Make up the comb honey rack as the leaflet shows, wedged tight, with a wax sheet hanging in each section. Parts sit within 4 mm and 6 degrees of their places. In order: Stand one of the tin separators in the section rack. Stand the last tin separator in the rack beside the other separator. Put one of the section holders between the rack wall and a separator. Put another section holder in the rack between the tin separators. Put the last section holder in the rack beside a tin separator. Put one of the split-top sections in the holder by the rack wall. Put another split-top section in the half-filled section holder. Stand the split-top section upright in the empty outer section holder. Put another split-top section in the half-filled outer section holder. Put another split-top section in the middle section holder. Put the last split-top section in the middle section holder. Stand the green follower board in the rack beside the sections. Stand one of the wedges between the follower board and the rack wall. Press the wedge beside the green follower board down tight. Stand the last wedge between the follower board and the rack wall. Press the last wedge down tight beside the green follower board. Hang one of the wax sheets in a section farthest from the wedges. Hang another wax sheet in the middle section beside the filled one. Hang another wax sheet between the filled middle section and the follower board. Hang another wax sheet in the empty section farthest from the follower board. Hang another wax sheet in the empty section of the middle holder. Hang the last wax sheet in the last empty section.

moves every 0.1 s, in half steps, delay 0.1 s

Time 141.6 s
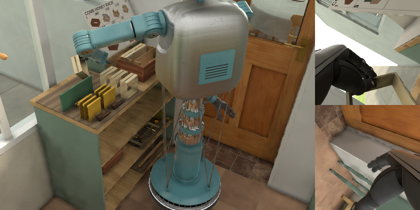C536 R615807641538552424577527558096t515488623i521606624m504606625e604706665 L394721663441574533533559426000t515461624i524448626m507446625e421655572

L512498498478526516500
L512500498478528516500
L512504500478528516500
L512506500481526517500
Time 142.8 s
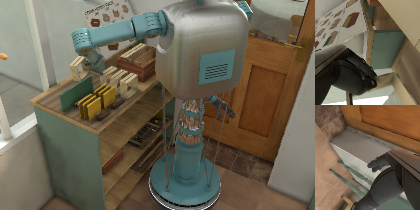C536 R615807641538552424577527558096t515488623i521606624m504606625e604706665 L402730663435566537464517408000t515461624i524448626m507446625e421652570

L510530498484522513500
L508522499487516510500
L504512499493508505500
hold
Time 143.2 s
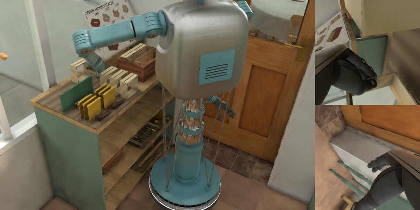C536 R615807641538552424577527558096t515488623i521606624m504606625e604706665 L404737663435564540449501414000t515461624i524448626m507446625e421654572

hold
hold
L500506500506498499500
L502514500510498500500
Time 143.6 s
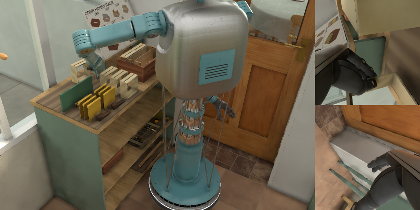C536 R615807641538552424577527558096t515488623i521606624m504606625e604706665 L404737663435564540448500415000t515461624i524448626m507446625e421654572

L504518499510500500500
L504516499508500499500
L502516498
L500514500502500500500t501490497i499506498m499504498
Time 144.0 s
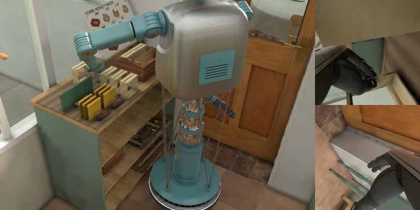C536 R615807641538552424577527558096t515488623i521606624m504606625e604706665 L404741663435562544449506414000t515461624i524448626m507446625e422658573

L500510500t500497499i500502499m500501499
Lt500501500i500499500m500499500
Lt500501500
Lt500501500i500498500m500498500
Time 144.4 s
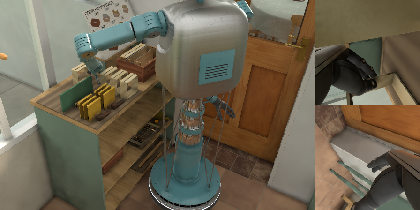C536 R615807641538552424577527558096t515488623i521606624m504606625e604706665 L404743663435561544448507415002t515463624i524446626m507445625e422659574

Lt500502500i500498500m500497500
Lt500506500i499493500m500494500
Li500492500m500494500
Lt500503500
hold
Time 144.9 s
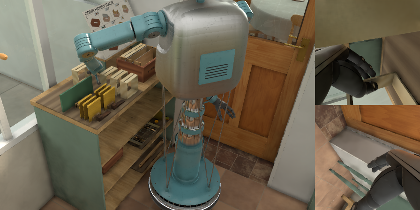C536 R615807641538552424577527558096t515488623i521606624m504606625e604706665 L404743663435562544448507415013t515468624i523440626m507440625e422659574

L502498500
L507488495
L514476489
L518470489
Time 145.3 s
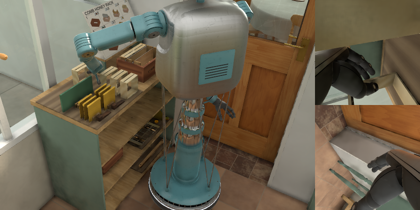C536 R615807641538552424577527558096t515488623i521606624m504606625e604706665 L405742663435562544449507415016t515469624i524437626m507438625e422658573

L518466489
L513454492
L507442495
L504444497
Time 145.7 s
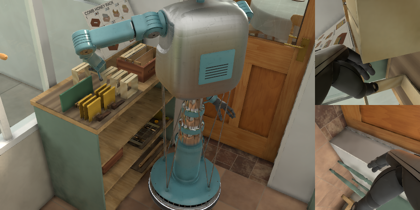C536 R615807641538552424577527558096t515488623i521606624m504606625e604706665 L409734660435562544449507415016t515469624i524437626m507438625e421652568

L502454500
L500474500
L498490500
hold
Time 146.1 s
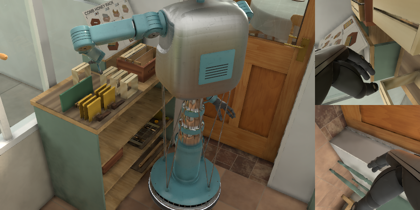C536 R615807641538552424577527558096t515488623i521606624m504606625e603706665 L409724660435562544448507415016t515469624i524437626m507438625e422647565

hold
L498500500501492494500t500503500i500498499m500497500
L494498499502484488500t500508500i500492499m500492500
L492494499503476483500t500513500i500487500m500487500
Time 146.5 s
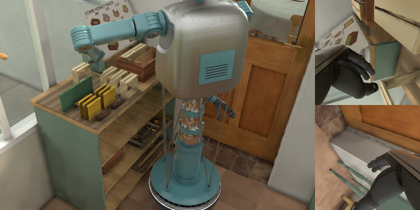C536 R615807641538552424577527558096t515488623i521606624m504606625e604706665 L409724660435563543450508413017t515469624i524437626m507437625e422646565

L489494498503470479500t500516500i500484500m500484500
L488496498503468479500t500512500i500488500
L486496500505468479500
L486494500504468477500t500503500
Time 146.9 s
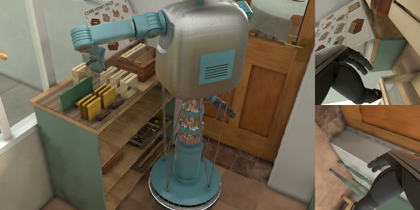C536 R615807641538552424577527558096t515488623i521606624m504606625e604706665 L407723659437571531471515406049t515485624i524420625m507420625e421646565

L488494498504468477500
L487494496503468479500
L486494498503468479500
L486494498504468477500
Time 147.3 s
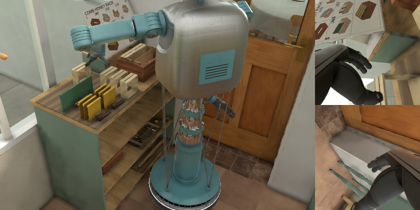C536 R615807641538552424577527558096t515488623i521606624m504606625e604706665 L404722658443580519497521402054t515488624i524418625m507419625e421647566

L486496498504468477500
L486496498503468479500
L486496498503468479500
L485496496505468479500
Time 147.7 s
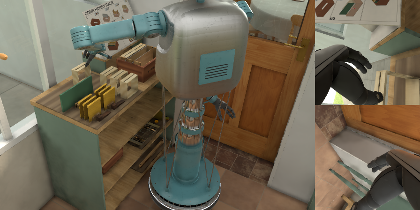C536 R615807641538552424577527558096t515488623i521606624m504606625e604706665 L401722657454588509524522405054t515488624i524418625m507419625e421647567

L485496496505468479500
L485498496504468477500e496494515
L485500496502468477500e496494515
L483500497503468479500e498500511
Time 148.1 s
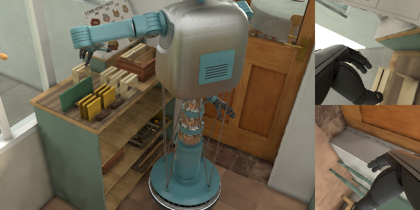C536 R615807641539552424577527558096t515488623i521606624m504606625e603706665 L399722656468595502549518415054t515488624i524418625m507419625e420647569

L485502496505468479500
L485502496505468479500
L485502496503470479500
L487502496503474481500
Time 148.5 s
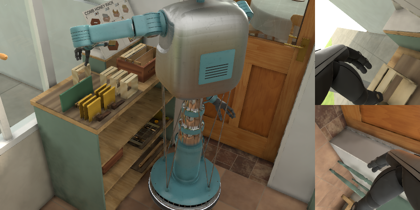C536 R615807641538552424577527558096t515488623i521606624m504606625e603706665 L396722655484599499570511430054t515488624i524418625m507419625e420647571

L487502496503476483500
L489502498502478486500
L492502499502482488500
L494502499501490494500
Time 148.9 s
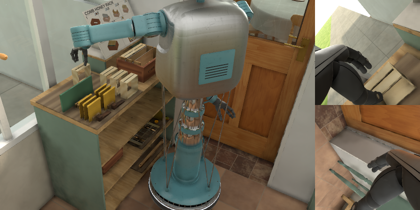C536 R615807641538552424577527558096t515488623i521606624m504606625e603706665 L394722655497600499583502444054t515488624i524418625m507419625e420647573

L498500498500496498500
hold
hold
L500516498
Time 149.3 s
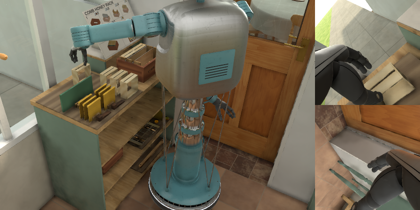C536 R615807641538552424577527558096t515488623i521606624m504606625e603706665 L393723654500600499586499448054t515488624i524418625m507419625e420647573

L501530496502498500500
L501534496
L500530500
L500518500
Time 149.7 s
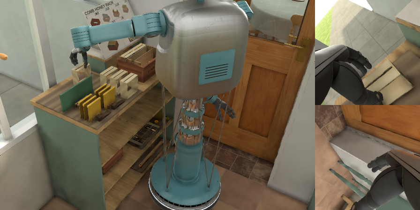C536 R615807641538552424577527558096t515488623i521606624m504606625e603706665 L393727654500600500586500449054t515488624i524418625m507419625e420649574

L500508500
hold
Lt500496500i500503500m500503500
Lt500494500i500505500m500505500
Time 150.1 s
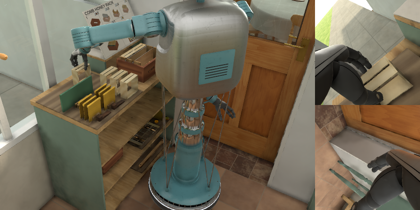C536 R615807641538552424577527558096t515488623i521606624m504606625e603706665 L393730654500600500586500449054t515488624i524418625m507419625e420650575

Li500505500
Lt500496500i500505500m500505500
Lt500496500i500505500m500505500
Lt500501500i500505500m499500500
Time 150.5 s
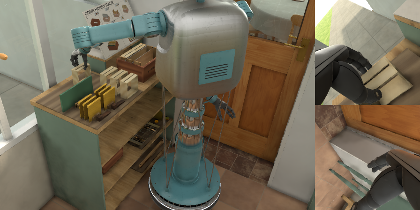C536 R615807641538552424577527558096t515488623i521606624m504606625e603706665 L393730654500600500586500449044t515483624i524423625m507423625e420650575

Lt500497500i499500500m500501500
Lt501492499i499501500m500502499
Lt501488498i499503499m500505498
hold
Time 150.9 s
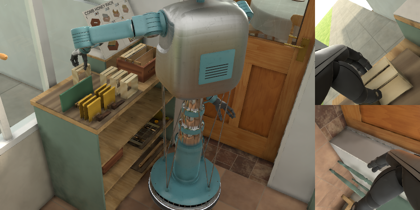C536 R615807641538552424577527558096t515488623i521606624m504606625e603706665 L393730654500600500586500449043t515483625i524425625m507424625e420650575

Lt501490498i500506499m500506499
hold
hold
hold
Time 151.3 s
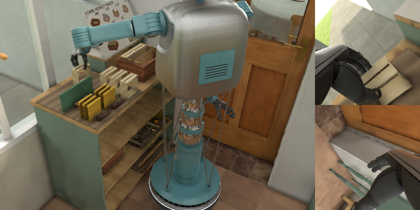C536 R615807641538552424577527558096t515488623i521606624m504606625e603706665 L393730654500600500586500449041t515482624i524425625m507425625e420650575

L500496500
L500478500
L504456499
L518436499
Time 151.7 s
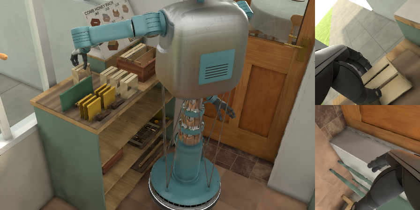C536 R615807641538552424577527558096t515488623i521606624m504606625e603706665 L393728654500600500586500449041t515482624i524425625m507425625e420649574

L538422498498500502500
L556420497
L569422499
L580428503498502500500
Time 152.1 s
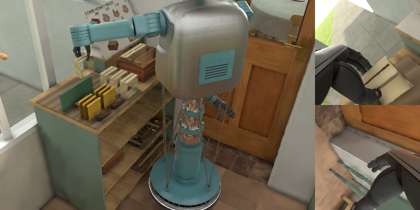C536 R615807641538552424577527558096t515488623i521606624m504606625e603706665 L401713654499600500586501449041t515482624i524425625m507425625e420644570

L587436510
L593452523
L599470532496500499500
L600484542496500501500e495528592
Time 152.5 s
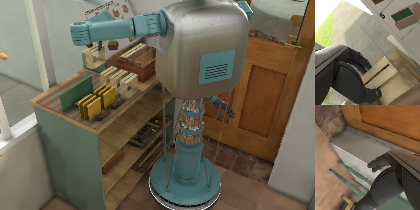C536 R615807641538552424577527558096t515488623i521606624m504606625e603706665 L419699656498600499586501448041t515482624i524425625m507425625e419644573

L599494547496500501500e501528605
L599498548e510532612
L599502548498500500500e519534612
L597502549e531528616
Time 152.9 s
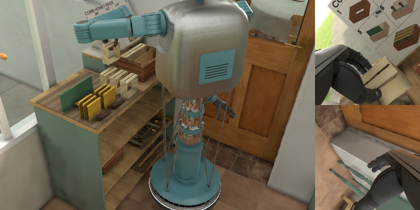C536 R615807641538552424577527558096t515488623i521606624m504606625e603706665 L440697665498600497586500449041t515482624i524425625m507425625e419650594

L599500548498500500500e538508617
L599500548496502501500e544486616
L597500549e553464615
L597502549498500500500e560456608
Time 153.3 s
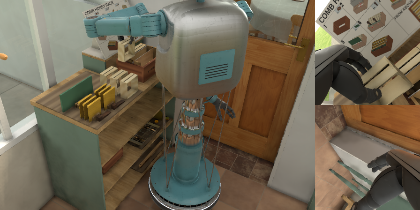C536 R615807641539552424577527558096t515488623i521606624m504606625e603706665 L461697675497600496586500448041t515482624i524425625m507425625e427652619

L593504546498500500500e567456596
L577506536t500489499e559464573
L555510525e549478551
L529506514500500500500e527488526
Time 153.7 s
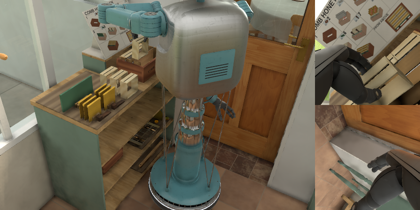C536 R615807641538552424577527558096t515488623i521606624m504606625e603706665 L480698685496600494586500448041t515482624i524425625m507425625e440644639

L509502505
hold
hold
L502502498498500502500
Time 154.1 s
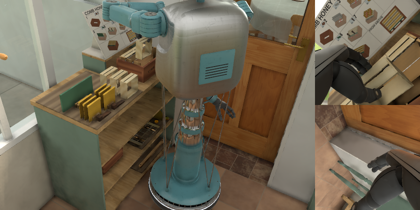C536 R615807641538552424577527558096t515488623i521606624m504606625e603706665 L484699687496600494586500448041t515482624i524425625m507425625e444642643

L504504497499500504500e510490509
L502508498e507484507
L500512500e507488505
L500514500e505492503
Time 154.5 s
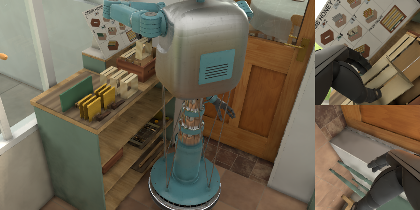C536 R615807641538552424577527558096t515488623i521606624m504606625e603706665 L484700686494600493586502448041t515482624i524425625m507425625e445641644

L500514500e505494503
L497514496e502492502
L497514494502500498500e495492497
L494512491504500497500e489496492
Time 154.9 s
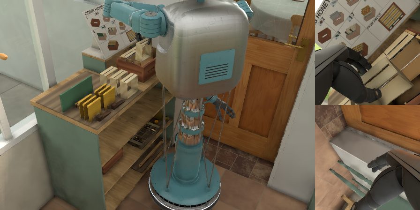C536 R615807641538552424577527558096t515488623i521606624m504606625e603706664 L484703686494600493586502448041t515482624i524425625m507425625e445639644

L492512491506500497500
L493508495
L498504498
hold
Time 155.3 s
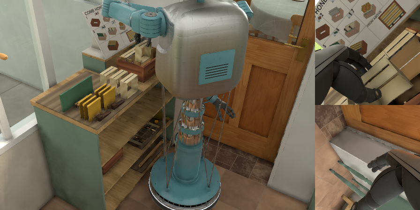C536 R615807641539552424577527558096t515488623i521606624m504606625e603706665 L483706685496600496586501448041t515482624i524425625m507425625e443639643

hold
L498522498
L497546496502500498500
L497560496504500497500
